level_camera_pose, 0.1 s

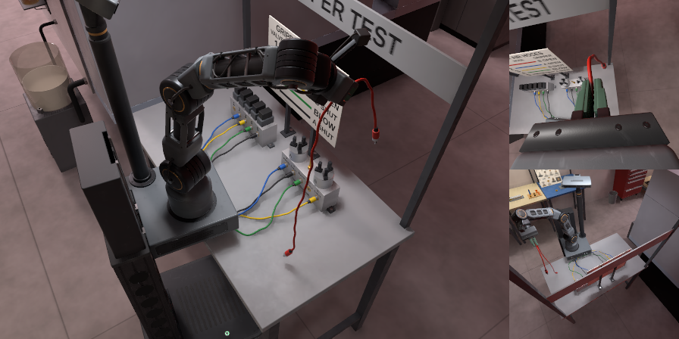R 189 557 719, 63 64 44, 57 0 -82, 5. Base. Camera 1227, 0 75 67, 100 0 0
R547639430563564544557500418005 B500500500

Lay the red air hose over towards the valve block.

R542643436556567548566500424000
